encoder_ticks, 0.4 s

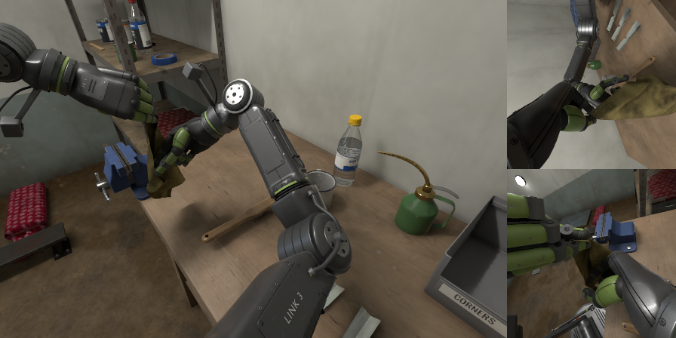R joints 72 27 -43 79 110 -91 36, 466 -45 214, -71 49 -50, 68 66 -31, 4, tips 15 33 124, 16 59 125, 6 44 75, -10 40 67, -21 39 60. L joints 106 30 -75 98 97 -55 -55, 511 -34 305, 73 -22 -65, 35 94 7, 0, tips 9 -43 124, 18 -50 125, 6 -45 63, -10 -43 56, -22 -41 51. Torso joints 383. Camera 59 -308 529, 79 13 -60, 13 -99 -4
2866,2361,1561,2942,3296,1008,2455,4,15,33,124,16,59,125,6,44,75,-10,40,67,-21,39,60,3252,2385,1197,3161,3156,1423,1426,0,9,-43,124,18,-50,125,6,-45,63,-10,-43,56,-22,-41,51,383

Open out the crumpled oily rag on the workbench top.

2866,2361,1561,2942,3296,1007,2455,4,15,34,124,16,60,125,6,44,75,-10,40,66,-22,39,60,3252,2385,1198,3160,3156,1423,1425,0,17,-65,115,21,-28,115,6,-44,63,-10,-43,56,-21,-41,51,383
